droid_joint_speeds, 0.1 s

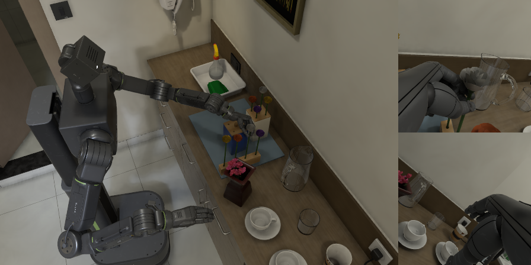R joints -33 38 54 133 71 -53 -9, 389 -429 295, 53 5 -85, 84 8 53, 81, tips 13 -10 103, 18 89 104, 3 90 105, -11 90 102, -24 88 86. L joints 50 13 -48 77 33 -43 77, 670 -45 230, 18 -79 -59, -98 -21 -1, 2, tips 13 -33 105, 20 -46 105, 5 -48 105, -8 -34 53, -18 -33 49. Torso joints 749. Base. Camera 347 -972 1394, 7 64 -76, 99 -16 -4

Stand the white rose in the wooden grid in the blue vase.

[0.00, 0.00, 0.01, 0.00, 0.00, -0.01, 0.01, 0.00, 0.000, 0.000, 0.000, 0.000, 0.000, 0.000, 0.000, 0.000, 0.000, 0.000, 0.000, 0.000, 0.000, 0.000, 0.000, 0.27, 0.08, -0.04, 0.19, 0.15, -0.27, 0.17, 1.00, 0.000, 0.000, 0.000, 0.000, 0.000, 0.000, 0.000, 0.000, 0.000, 0.000, 0.000, 0.000, 0.000, 0.000, 0.000, -0.002, 0.000, 0.000, 0.00]
